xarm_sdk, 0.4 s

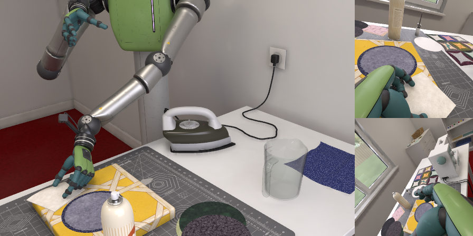R 487 -29 451, 42 84 -35, 88 -47 -7, 96, tips 15 -12 123, 21 106 124, 4 106 125, -13 107 122, -28 104 102. L 764 -41 48, 59 -46 -66, -61 -79 0, 39, tips 15 -10 124, 16 -83 125, 6 -43 74, -10 -40 66, -21 -39 59. Camera 1542 528 661, -88 -24 -41, -24 97 -4
right.set_servo_cartesian([486.5, -28.7, 451.5, -169.4, -69.1, 52.1])
right.set_gripper_position(850)
right.move_thumb(14.9, -12.0, 123.1)
right.move_index(21.1, 105.6, 124.2)
right.move_middle(3.9, 106.3, 125.3)
right.move_ring(-12.6, 106.7, 121.6)
right.move_little(-28.1, 104.4, 102.2)
left.set_servo_cartesian([764.0, -41.3, 48.2, -180.0, -48.9, -37.9])
left.set_gripper_position(343)
left.move_thumb(15.3, -9.7, 124.4)
left.move_index(15.5, -83.4, 125.3)
left.move_middle(6.0, -43.4, 74.4)
left.move_ring(-9.7, -40.0, 66.1)
left.move_little(-20.8, -39.1, 59.3)

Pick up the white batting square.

right.set_servo_cartesian([486.6, -28.7, 451.6, -169.4, -69.2, 52.1])
left.set_servo_cartesian([763.8, -41.4, 47.4, -180.1, -49.1, -37.7])
left.set_gripper_position(253)
left.move_thumb(15.4, -15.5, 124.4)
left.move_index(15.5, -74.8, 125.3)
left.move_middle(6.0, -43.4, 74.5)
left.move_ring(-9.8, -40.1, 66.7)
left.move_little(-21.5, -39.1, 58.9)
